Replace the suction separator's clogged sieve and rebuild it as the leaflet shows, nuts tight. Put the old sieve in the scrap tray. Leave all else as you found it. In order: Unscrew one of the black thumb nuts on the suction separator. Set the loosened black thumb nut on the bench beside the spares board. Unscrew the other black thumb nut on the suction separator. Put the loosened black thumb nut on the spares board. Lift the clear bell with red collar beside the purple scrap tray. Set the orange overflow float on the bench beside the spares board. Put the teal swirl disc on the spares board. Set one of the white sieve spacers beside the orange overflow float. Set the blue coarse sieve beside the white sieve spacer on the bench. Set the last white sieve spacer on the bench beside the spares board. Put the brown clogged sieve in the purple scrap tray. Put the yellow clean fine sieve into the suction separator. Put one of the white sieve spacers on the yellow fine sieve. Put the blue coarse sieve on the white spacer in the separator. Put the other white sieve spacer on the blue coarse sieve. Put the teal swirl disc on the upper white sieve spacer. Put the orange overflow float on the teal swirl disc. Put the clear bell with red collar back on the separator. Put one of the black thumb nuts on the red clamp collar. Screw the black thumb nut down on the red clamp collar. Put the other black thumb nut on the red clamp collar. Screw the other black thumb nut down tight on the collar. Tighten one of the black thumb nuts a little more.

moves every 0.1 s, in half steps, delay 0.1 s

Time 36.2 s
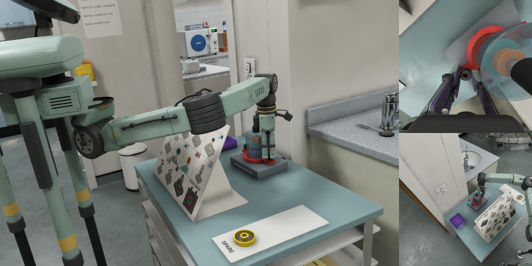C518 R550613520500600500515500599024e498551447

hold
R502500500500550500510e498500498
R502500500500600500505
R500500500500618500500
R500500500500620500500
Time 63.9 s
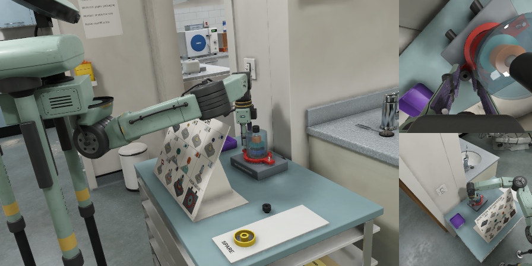C518 R534614551500600500469500405029e503548466

R500500500500610500500
R500500502502616500500
R500500500500618500500
R500500500500602500491
R500498500500520500500
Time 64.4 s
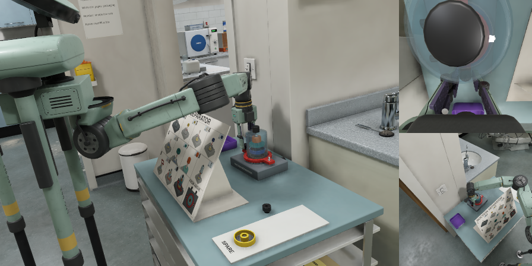C518 R534614551500600500405500470028e502544467

R500498500500430500500e502510498
R502498500500388500500
R502498500500380500500
R502498500502380500500
R502498500502390500500
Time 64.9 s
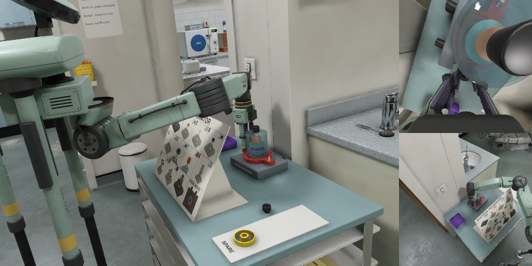C518 R534614551500600500447500415024e502546467

R502498500500430500500
R502498500500474500500
hold
hold
R500500500500550498510
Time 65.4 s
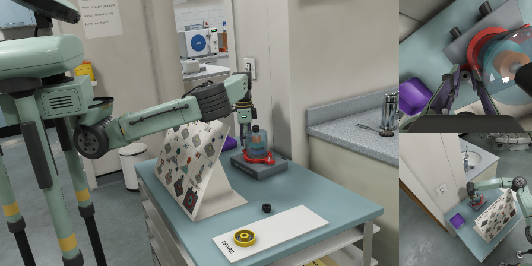C518 R534614551499600500487500401024e503549466

R500500500500600498505
R500500500500618500500e495474505
R500500502500622500500
R500498500500618500500
R500500500502602500491
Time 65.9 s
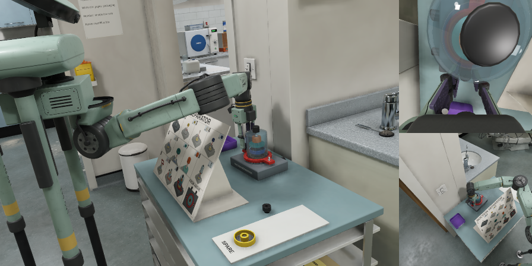C518 R534614551500600500408500461029e502543467

R500500500500518500500
R500500500500432500500
R500500500500388500500
R500500500500378500500
R500500500500380500500
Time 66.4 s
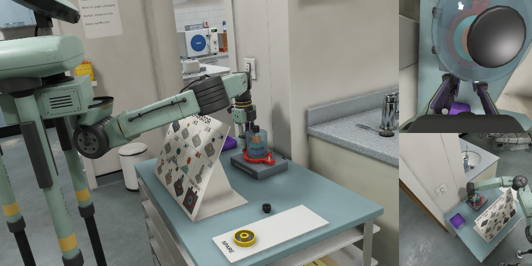C518 R534614551500600500438500422024e502546466

R500500500500396500510
R500500500500480500505
R500500500500570500500
R500500500500612500500
R500500500500620500500e493474505
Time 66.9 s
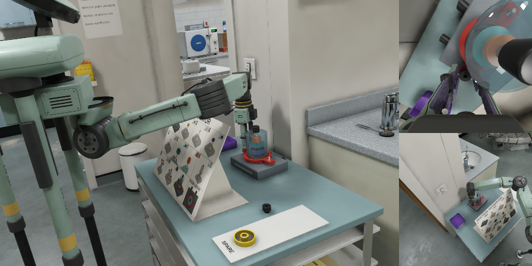C518 R534614551500600500443500418029e503548466

R500500500500618500500
R500500500502602500491
R500498500502522500500
R500500500500432500500
R502500500500390500500
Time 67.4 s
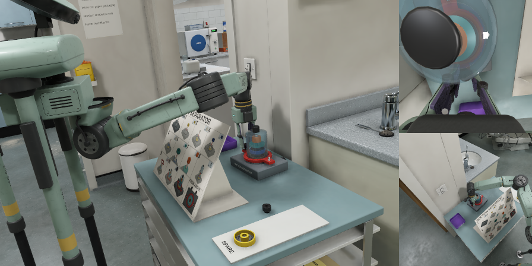C518 R534614551500600500406500466024e501543467

R502498500500380500500
R500500500500378500500
R500500500500396500510
R500500502500480500505
R500500502500570500500
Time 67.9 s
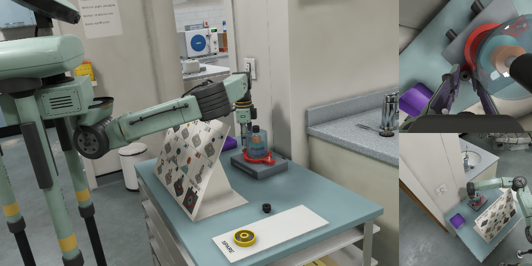C518 R534614551500600500476500403025e503549466

R500500500500612500500
R500500498500618500500e493472503
R500498500500620500500
R500498500500604500491
R500500500500520500500
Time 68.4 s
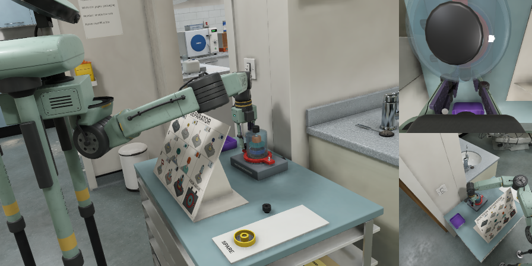C518 R534614551500600500405500470028e502543467

R500500500502432500500
R500500500502388500500
R502500500500378500500
R502500500500380500500
R502500500500396500510
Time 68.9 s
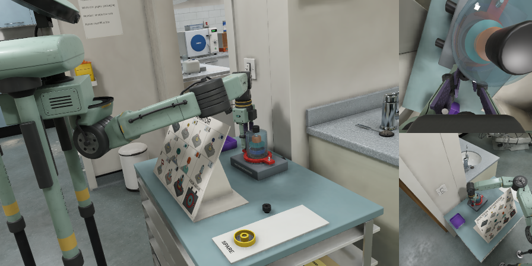C518 R534614551500600500448500415024e502547466

R502500500500484500505
R500502500500570500500
R500500500500610500500
R498500500500618500500
R500500500500620500500e492470507
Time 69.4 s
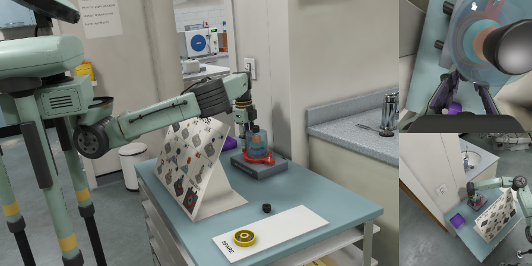C518 R534614551500600500427500432029e502547466

R500500500500606500491
R500498500500520500500
R500500500500430500500
R500500500500388500500
R500500500500382500500
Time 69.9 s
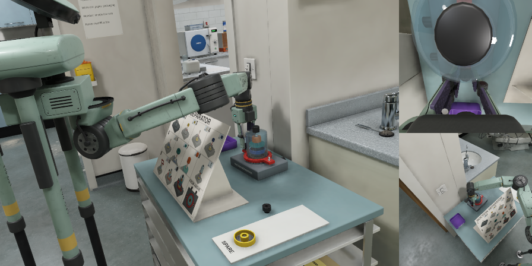C518 R534614551500600500415500447024e502544467

R500500500500380500500
R500500500500390500500
R500500500500430500500
R498500500500476500500
hold
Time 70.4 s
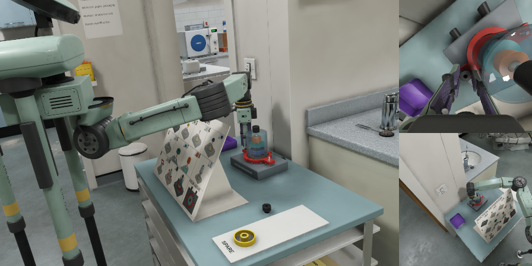C518 R534614551500600500486500401024e503549466

hold
R500500500500550500510
R500500500500600502505
R500500500500616500500
R500500500500618500500
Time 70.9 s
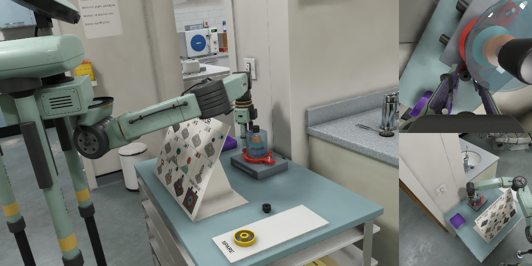C518 R534614551500600500443499418029e503548466

R500498500500620500500
R500500500500604500491
R500500500502520500500
R500500500502428500500
R502500500500388500500
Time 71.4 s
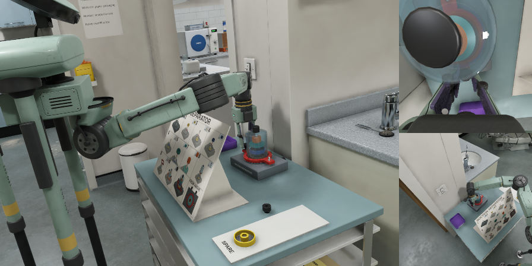C518 R534614551499600500406499466024e502544467

R502500500500380498500
R502500500500382498500
R502500500500396500510
R500500502500478500505e500500500
R500500502500570500500
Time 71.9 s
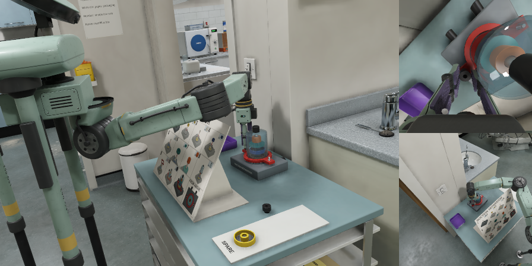C518 R534614551500600500470500404030e503549466

R500500500500612500500
R500500500500618500500
R500500500500618500500
R500500500500602500491
R500500500502520500500
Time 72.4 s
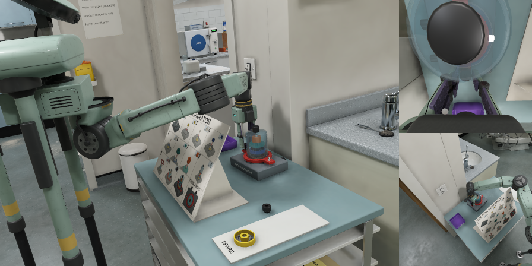C518 R534614551499600500403499478026e502544467

R500498500502430498500e501506496
R502498500500388498500
R502498500500380500500
R502498500500380500500
R502498500500394500510
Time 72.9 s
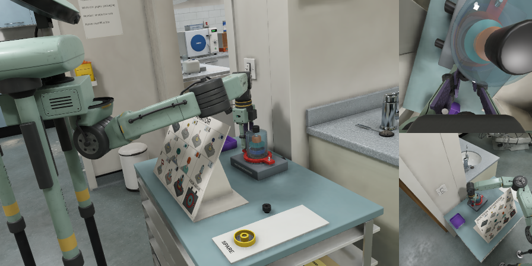C518 R534614551500600500446500416024e502547466

R502498500500478500505
R500500500500568500500
R500500500500610500500
R500500500500618500500
R500500500500618500500
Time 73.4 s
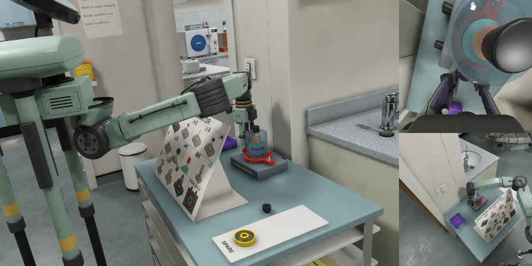C518 R534614551500600500426500433029e502547467

R498500500500602500491
R500498500500520500500
R500498500500430500500
R500496500500390500500
R502494500500380500500
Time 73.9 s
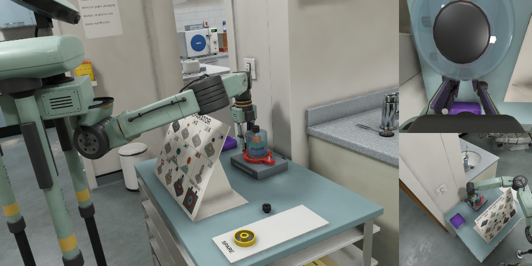C518 R534614551500600500415499447024e502545467

R502494500500380500500
R502492500502390500500
R500494500502434500500
R500500500500476500500
hold
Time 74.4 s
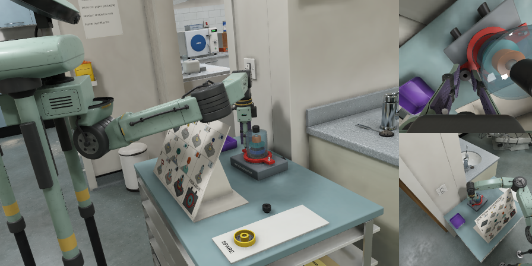C518 R534613551500600500486500401024e503550466

hold
R500478500500500500490
R500452500
R500422500
R500404500e486448507
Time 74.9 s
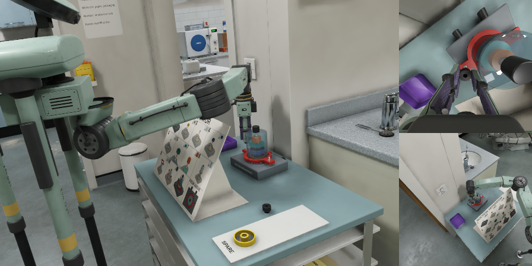C518 R534606551500600500487500401023e502547466

R499398487
R499404467
R501422439
R502444415
R504464398
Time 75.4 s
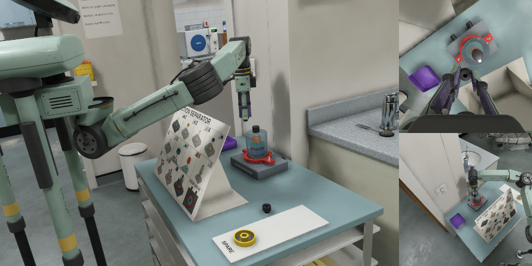C518 R534581541500600500487500401023e498535462

R505480391
R506492389500504500500
R503500390498510500500
R504508388498514502500
R506514389500516502500
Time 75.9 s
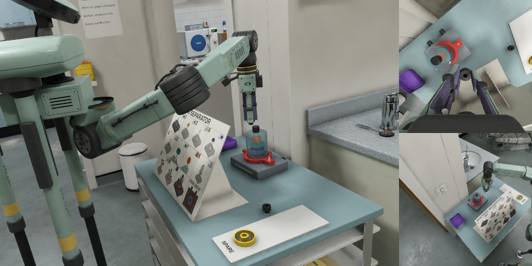C518 R535577512501600500482500402023e488534439

R508518389500518502500
R507520391498520500500e451508436
R507524393498520500500e451510442
R505530391500520500500e449516442
R505536395500520500500
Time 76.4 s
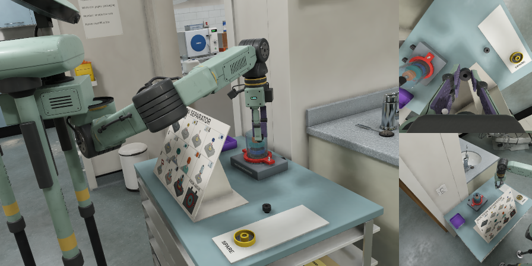C518 R537584479500600500464500407023e472539417

R504540397498520500500
R503546402500518502500
R502552404500516500500
R499566410500514500500
R497574421498512500500
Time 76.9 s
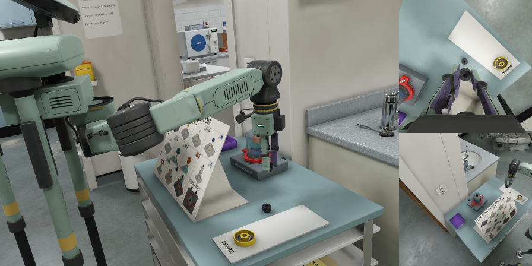C518 R537596455500600501450500413023e463545408

R493588439
R491596457
R491594477
R492586492
R494560499
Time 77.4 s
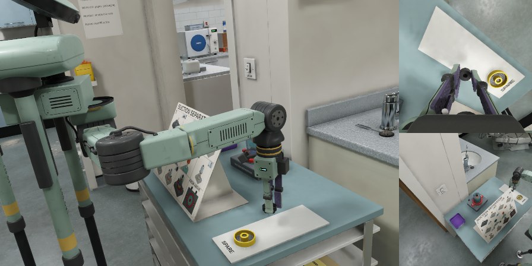C518 R535623442499600500446500416023e455559400

R498536502500500500514
R500516502
hold
hold
hold
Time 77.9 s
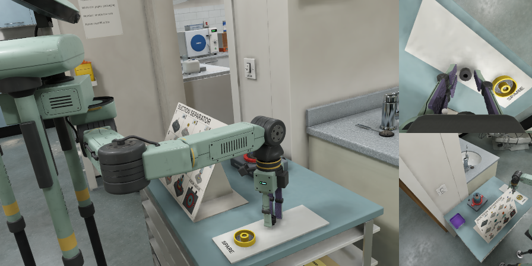C518 R535628443499600500446500416037e455562400

hold
R500480500
R503458505500502498500
R511442523500506500500
R521436545500510500500
R526440567500512500500
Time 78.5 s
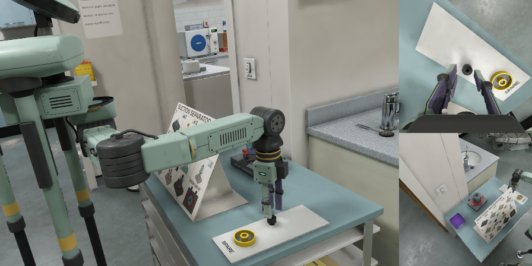C518 R537618446500600500444500417037e459556403

R528444580500514500500
R526448588500516500500
R523454591500516500500
R519458592500516500500
R516460596500518500500
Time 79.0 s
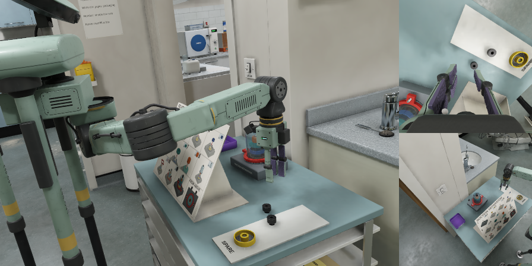C518 R543605466500600500434500425037e471549412

R514462597500520500500
R511464599502518500500
R508466596502518500500
R505466597500518498500
R501468598500518498500
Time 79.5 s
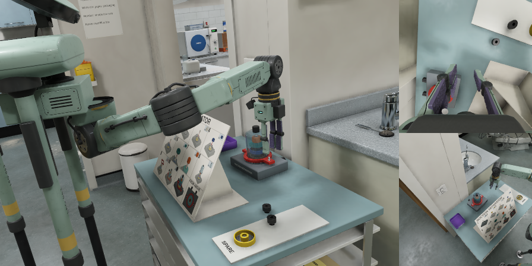C518 R546595492499600500422499438037e484542428

R497472600500516500500
R494474601500516500500
R490476600500514500500
R487482595502512498500
R485486589502508498500
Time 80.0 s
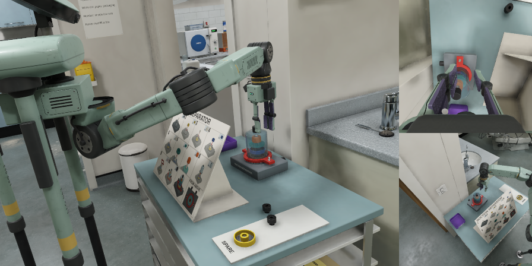C518 R545587519499600499413499450037e493537447

R483494568500504500500
R486500546500502500500
R493502521
R499500506
R500500500
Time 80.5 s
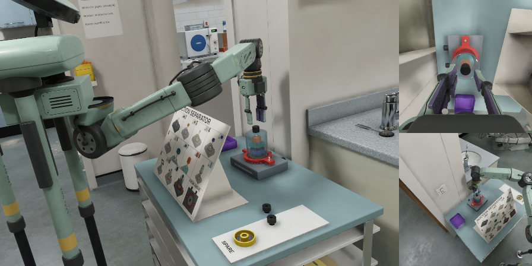C518 R542585535500600500411500454037e497535458

hold
hold
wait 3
R500520500
R500538500
R500544500
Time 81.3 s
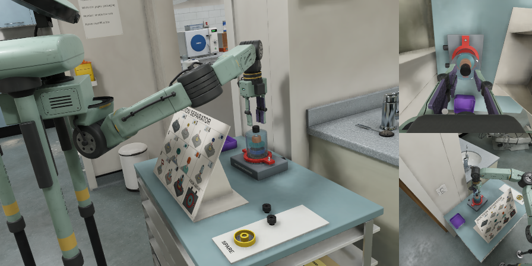C518 R542588535500600500411500454037e497536458

R500536500
R498520500
R500506500
hold
R500502500500500500476
hold
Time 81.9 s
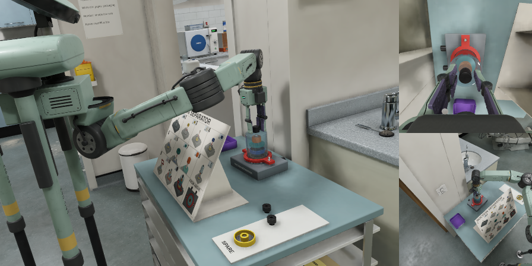C518 R542594536500600500411500454037e498539457

hold
hold
hold
hold
hold
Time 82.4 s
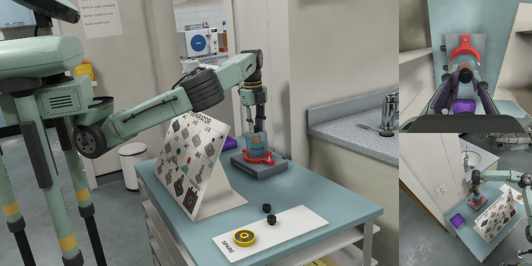C518 R542594536500600500411500454025e498539457

hold
hold
hold
R500480500
R500456500
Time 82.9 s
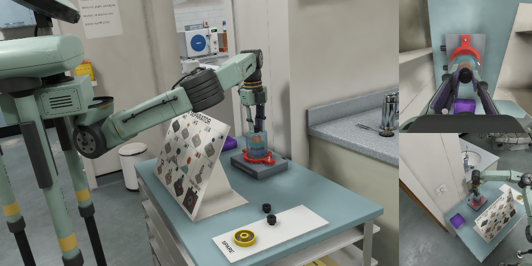C518 R542594536500600500411500454024e498539457

R500432502
R500420500
R500416500
R500414502
R497416505500508500500
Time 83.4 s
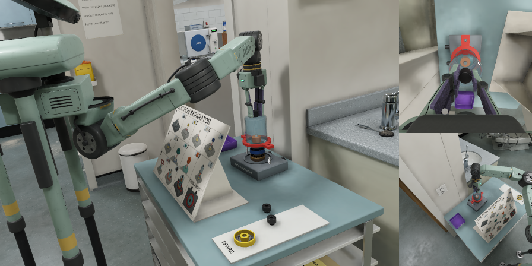C518 R542575535500600500411500454024e495530461

R494420509500518500500
R487444524500522500500
R479470540500524498500e505496534
R472500553500530498500
R471520559500534500500
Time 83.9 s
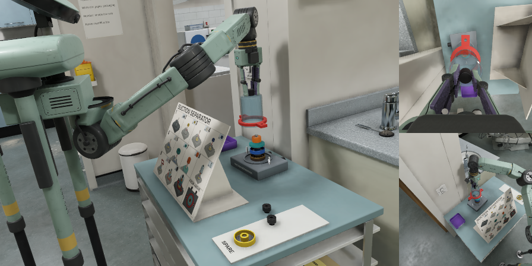C518 R539560541500600500405500468024e494525467

R469528559500534500500
R470534555500536500500e512516527
R473538547500536500500e519530527
R478542544502534500500
R476544546502536500500
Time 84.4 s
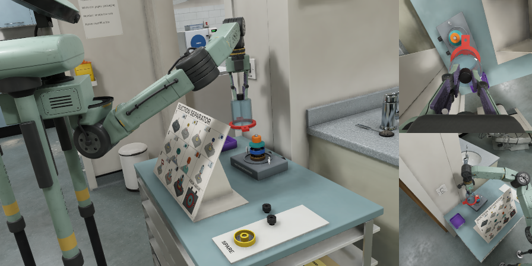C518 R530569557500600500400500505024e497530476

R477546542500536500500
R477554540500536500500
R482562537500536500500
R483570533500536500500
R486576526502534500500
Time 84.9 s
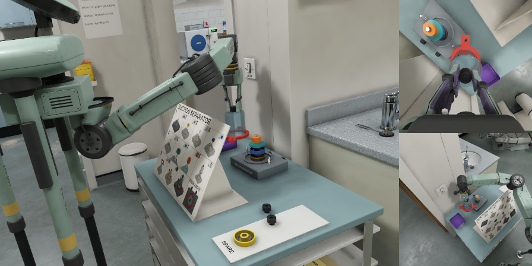C518 R525583567500600500406500535024e499533482

R491580514502526500500
R497576505500518500500
R500554502
R500532502500502500513
R498514500
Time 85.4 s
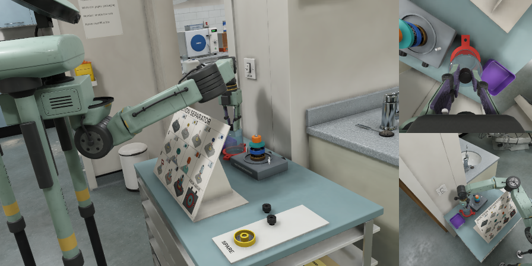C518 R523602571500600500416500554024e502540483

hold
R500502498
hold
hold
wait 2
R502480500
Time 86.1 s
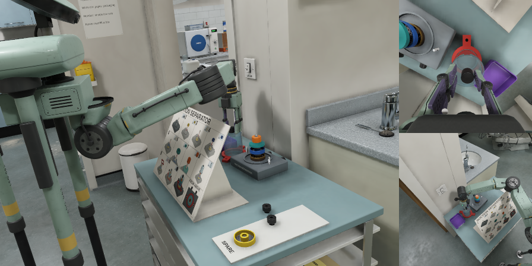C518 R523604571500600500416500554038e502541483

R502458498500498500508
R507444487500484500500
R514444472500466500500
R528456447500446500500
R539474425500430500500
